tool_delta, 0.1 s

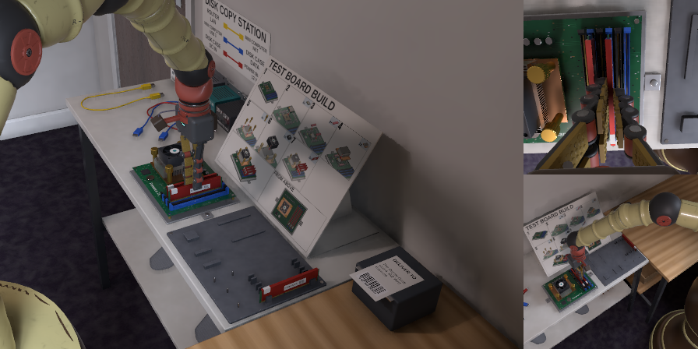R -115 773 1139, 0 100 0, 51 0 -86, 5. Camera 830, 2 55 83, 100 -4 0

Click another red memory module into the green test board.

R497503517500500500495
